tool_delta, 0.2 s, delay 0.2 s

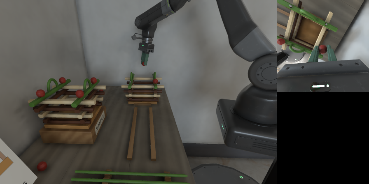R 34 191 898, -13 99 -6, -46 -1 89, 25. Base. Camera 397, -1 40 92, 100 1 0

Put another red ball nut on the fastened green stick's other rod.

R451450513508500453489 B500500500
